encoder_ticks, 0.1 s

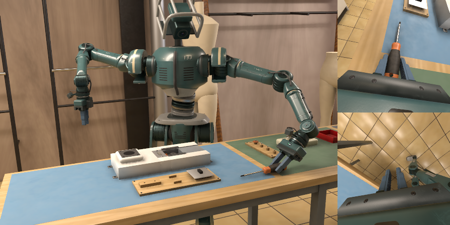R joints 39 111 -60 127 -88 64 114, 262 -446 136, 1 0 -100, -100 6 -1, 16. L joints 61 68 -95 57 155 -58 74, 480 452 21, 34 -64 -69, -88 -48 1, 33. Torso joints 456. Base. Camera 1797 281 556, -96 -19 -23, -18 98 -3
2488,3310,1365,3498,1043,2781,3347,16,2738,2822,969,2698,3811,1388,2887,33,456,0,0,2048

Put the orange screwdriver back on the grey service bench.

2488,3310,1365,3498,1043,2781,3347,16,2711,2814,999,2685,3805,1383,2879,0,456,0,0,2048
